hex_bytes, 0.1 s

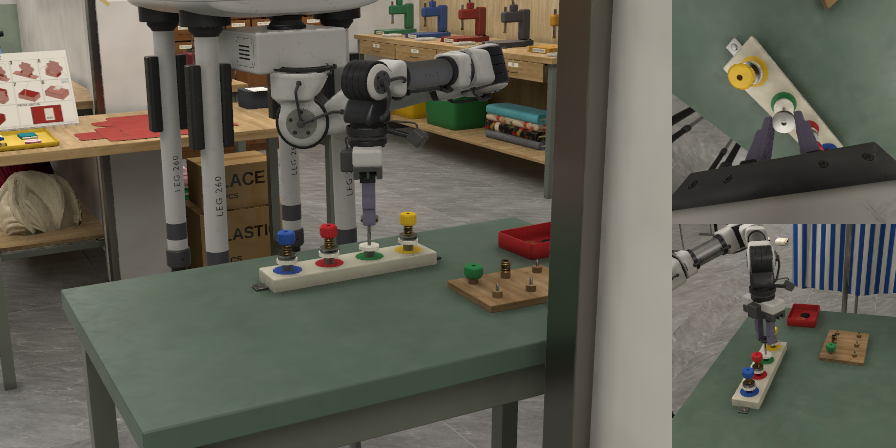R 45 403 1503, 1 100 0, -4 0 -100, 29. Base. Camera 500, -1 27 96, 100 3 0

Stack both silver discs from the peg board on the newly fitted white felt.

7FB7FC814800800800D22800800800
